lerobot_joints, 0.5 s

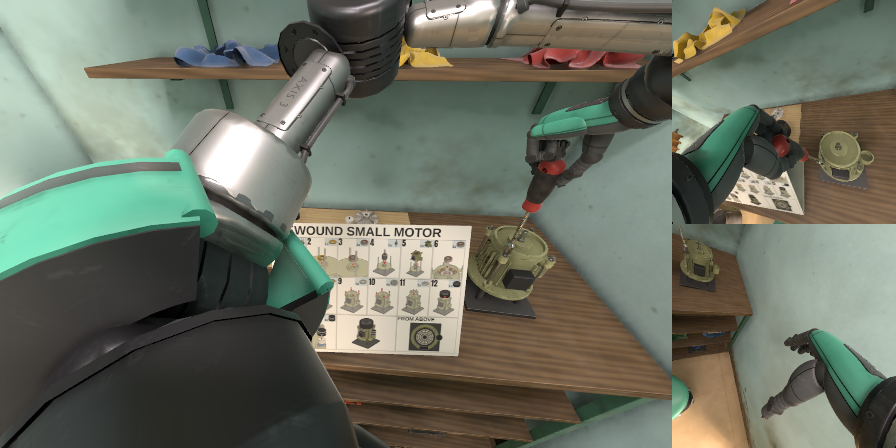R joints 113 105 -59 127 -72 100 -161, 259 -376 481, 0 0 -100, 99 14 0, 96, tips 15 -12 123, 21 106 124, 4 106 125, -13 107 122, -28 104 102. L joints 124 27 -112 86 82 -104 131, 543 183 397, 21 -1 -98, -20 -98 -3, 14, tips 15 -26 124, 16 -66 125, 7 -45 63, -10 -43 56, -22 -42 51. Torso joints 415. Base. Head 57 39. Camera 50 72 586, 42 65 -63, 84 -55 -1
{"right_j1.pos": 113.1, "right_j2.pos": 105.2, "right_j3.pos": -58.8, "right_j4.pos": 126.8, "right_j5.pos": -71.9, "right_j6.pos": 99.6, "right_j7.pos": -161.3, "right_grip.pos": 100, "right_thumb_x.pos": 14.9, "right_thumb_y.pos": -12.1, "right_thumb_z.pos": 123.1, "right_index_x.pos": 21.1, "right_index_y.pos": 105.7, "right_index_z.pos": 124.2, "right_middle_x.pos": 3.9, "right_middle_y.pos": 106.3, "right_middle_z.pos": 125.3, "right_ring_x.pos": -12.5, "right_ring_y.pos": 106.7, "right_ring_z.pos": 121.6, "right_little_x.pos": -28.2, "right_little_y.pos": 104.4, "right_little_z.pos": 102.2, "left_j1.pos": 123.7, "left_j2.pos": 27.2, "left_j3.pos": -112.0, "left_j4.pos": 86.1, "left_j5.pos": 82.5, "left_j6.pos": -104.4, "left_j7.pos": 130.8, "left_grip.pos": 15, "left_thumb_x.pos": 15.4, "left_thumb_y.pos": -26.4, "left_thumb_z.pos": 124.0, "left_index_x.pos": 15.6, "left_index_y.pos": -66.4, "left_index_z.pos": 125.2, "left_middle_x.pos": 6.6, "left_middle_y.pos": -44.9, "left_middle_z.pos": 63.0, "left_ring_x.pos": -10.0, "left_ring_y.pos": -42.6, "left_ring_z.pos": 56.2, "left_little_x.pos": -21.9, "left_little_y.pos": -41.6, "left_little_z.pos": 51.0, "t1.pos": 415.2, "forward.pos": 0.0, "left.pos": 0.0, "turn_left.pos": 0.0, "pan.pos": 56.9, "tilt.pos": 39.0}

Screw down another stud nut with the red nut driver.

{"right_j1.pos": 113.0, "right_j2.pos": 105.0, "right_j3.pos": -58.8, "right_j4.pos": 126.7, "right_j5.pos": -72.0, "right_j6.pos": 99.6, "right_j7.pos": -161.3, "right_grip.pos": 100, "right_thumb_x.pos": 14.9, "right_thumb_y.pos": -12.0, "right_thumb_z.pos": 123.1, "right_index_x.pos": 21.1, "right_index_y.pos": 105.6, "right_index_z.pos": 124.3, "right_middle_x.pos": 3.9, "right_middle_y.pos": 106.3, "right_middle_z.pos": 125.3, "right_ring_x.pos": -12.6, "right_ring_y.pos": 106.7, "right_ring_z.pos": 121.6, "right_little_x.pos": -28.2, "right_little_y.pos": 104.3, "right_little_z.pos": 102.2, "left_j1.pos": 124.5, "left_j2.pos": 34.0, "left_j3.pos": -111.9, "left_j4.pos": 95.9, "left_j5.pos": 75.7, "left_j6.pos": -95.6, "left_j7.pos": 117.8, "left_grip.pos": 0, "left_thumb_x.pos": 19.5, "left_thumb_y.pos": -63.3, "left_thumb_z.pos": 108.1, "left_index_x.pos": 21.8, "left_index_y.pos": -29.5, "left_index_z.pos": 107.2, "left_middle_x.pos": 6.5, "left_middle_y.pos": -45.2, "left_middle_z.pos": 63.4, "left_ring_x.pos": -10.1, "left_ring_y.pos": -42.7, "left_ring_z.pos": 56.0, "left_little_x.pos": -21.5, "left_little_y.pos": -41.7, "left_little_z.pos": 50.9, "t1.pos": 415.2, "forward.pos": 0.0, "left.pos": 0.0, "turn_left.pos": 0.0, "pan.pos": 56.8, "tilt.pos": 39.0}
